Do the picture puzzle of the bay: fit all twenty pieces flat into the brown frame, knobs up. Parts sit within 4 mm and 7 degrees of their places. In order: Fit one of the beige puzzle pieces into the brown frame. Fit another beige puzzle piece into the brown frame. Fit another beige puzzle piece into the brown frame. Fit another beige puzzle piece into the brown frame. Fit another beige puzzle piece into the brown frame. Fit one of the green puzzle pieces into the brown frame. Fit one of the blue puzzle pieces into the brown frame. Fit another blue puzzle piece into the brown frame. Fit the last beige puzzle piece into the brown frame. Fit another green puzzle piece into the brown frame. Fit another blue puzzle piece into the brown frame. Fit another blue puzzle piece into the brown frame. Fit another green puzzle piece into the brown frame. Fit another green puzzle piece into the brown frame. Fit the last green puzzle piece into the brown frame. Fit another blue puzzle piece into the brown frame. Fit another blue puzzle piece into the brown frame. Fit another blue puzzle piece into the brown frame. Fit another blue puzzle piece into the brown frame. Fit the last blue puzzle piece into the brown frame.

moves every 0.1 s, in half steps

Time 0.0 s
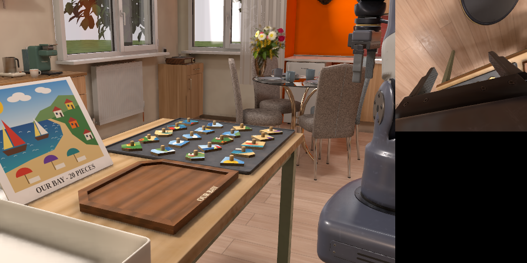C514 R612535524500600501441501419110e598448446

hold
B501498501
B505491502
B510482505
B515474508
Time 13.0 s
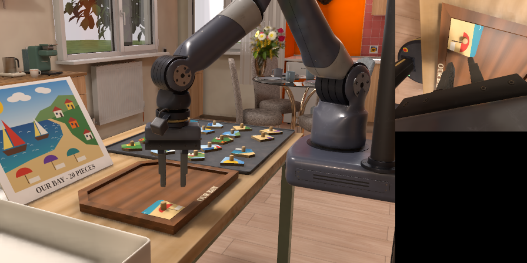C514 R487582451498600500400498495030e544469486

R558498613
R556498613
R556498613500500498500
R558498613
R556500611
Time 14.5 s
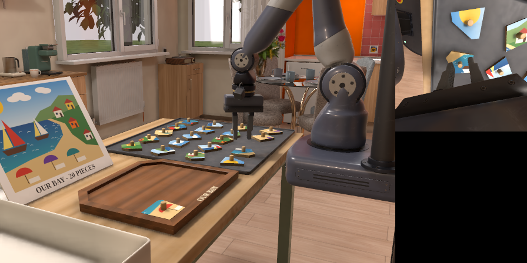C514 R534582544499600499400499496030e572449529

R554498613
R556500615
R556500615
R552500613
R551502607500500498500
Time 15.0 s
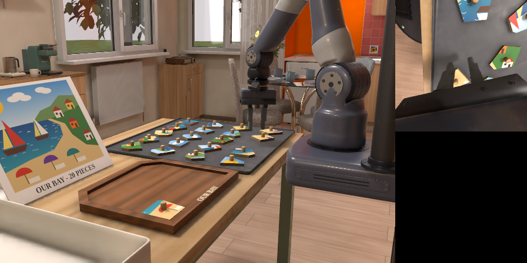C514 R549581575499600500400499496030e577450542

R543510592
R533518570
R518524543
R507524520
R502514508
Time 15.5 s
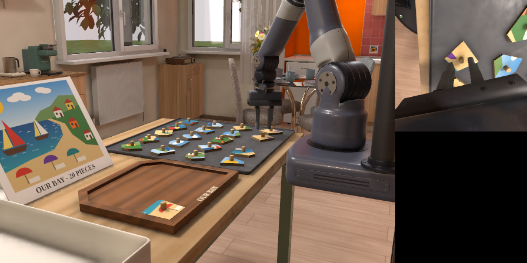C514 R557586591500600499400500496030e577455554

hold
hold
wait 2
R500500498
R498500498
hold
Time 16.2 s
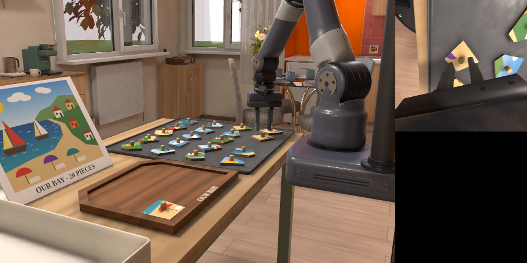C514 R556587591500600500400500496030e577455554

hold
hold
R502506500
R502514500
R502518500
R502518500
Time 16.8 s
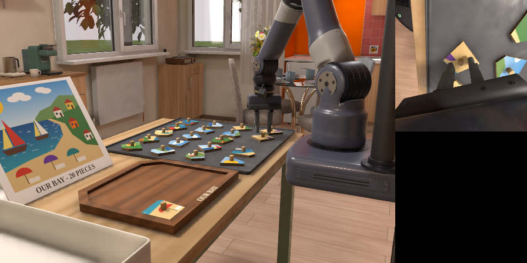C514 R556590591500600500400500496030e576456557

R500514500
R500510500
hold
hold
R500500498500500500470
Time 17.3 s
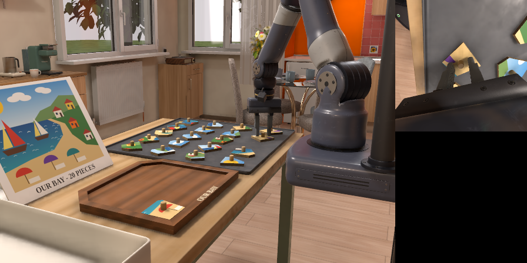C514 R556592591500600500400500496030e575458558

hold
hold
hold
hold
hold
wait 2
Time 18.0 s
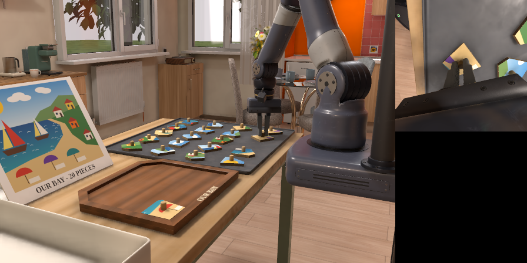C514 R556592591500600499400500496011e574458559

R502482500
R500464496500498500500
R489446477500490500500
R476440453500478500500
R462456422500462500500
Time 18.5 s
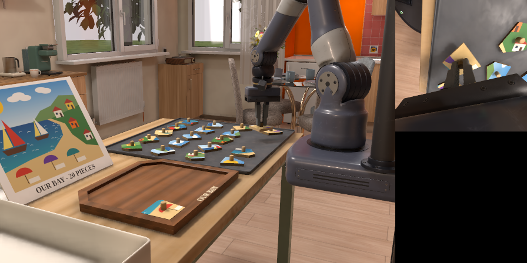C514 R553580583500600500401500484011e578452547

R451478395500450500500
R448492387500448500500
R446498383498444502500
R446500385496444502500
R446502385498446500500
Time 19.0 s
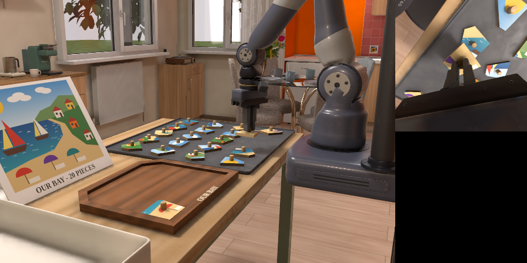C514 R538579552501600501422501437011e577448531

R444500385498446500500
R446500387498446502500
R446500385498444502500
R444502385496444500500
R444502387496446500500
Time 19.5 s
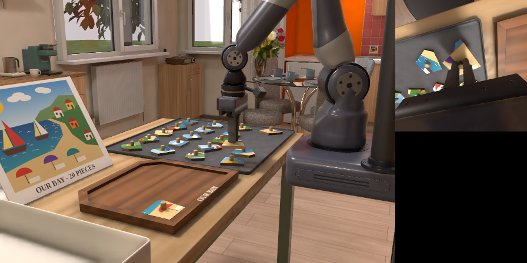C514 R524579523500600501459501409011e570449520

R444500387498446500500
R444500385498446500500
R444502385498446502500
R444502385498444500500
R444500383498444500500
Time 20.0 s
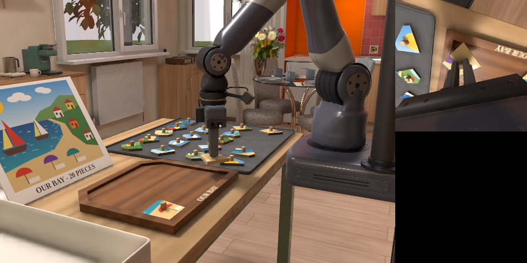C514 R507579489500600501515501401011e559454507

R444500385496446500500
R442500385496446500500
R444502389498446500500
R447506395498448502500
R460518416498460502500
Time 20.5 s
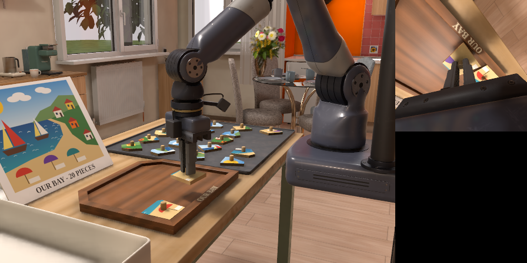C514 R493579461500600500557500418011e548464492

R471530440498472500500
R484534469500484500500
R494530492
R500516500
R502504502
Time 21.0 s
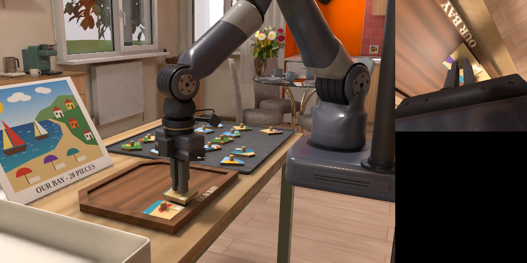C514 R489587452500600500568500427011e542471485

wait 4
R502498502
hold
R502498502
hold
hold
R502500502
R500504502
R500506502
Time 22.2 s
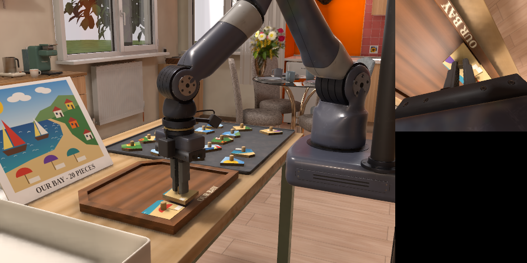C514 R489587453500600500568500427011e542471485

R502508500
R502508500
R502508500
R502506500
R502504498
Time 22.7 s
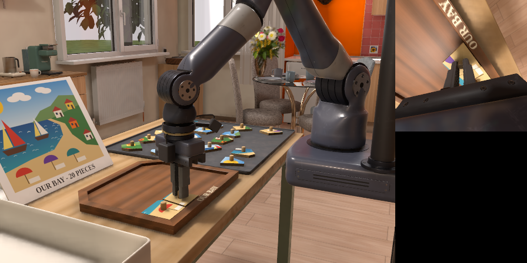C514 R489590452500600500568500427011e541472485

R502502500
hold
hold
hold
R502498500500500500519
hold
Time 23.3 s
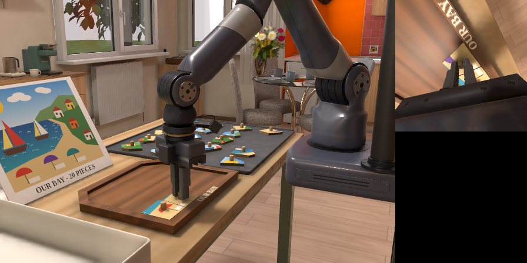C514 R490590452500600500568500427018e541473484

hold
hold
hold
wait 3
R500482502
R504464508
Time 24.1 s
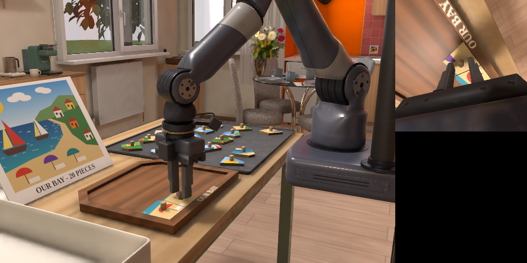C514 R489587452500600500568500427030e542472485

R518460537500496502500
R536466570500492500500
R549478599500488500500
R554492613500486500500
R558498617500486500500
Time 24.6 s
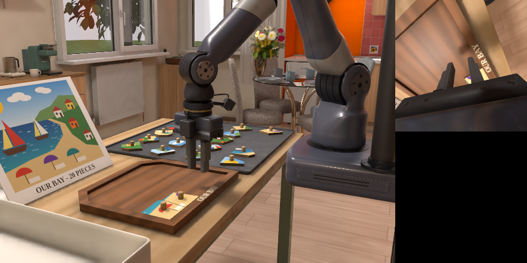C514 R501582475500600500575500434030e551461497

R560498619500486500500
R560498619500486498500
R558498617500486498500
R560500619500486500500
R560500619502486500500
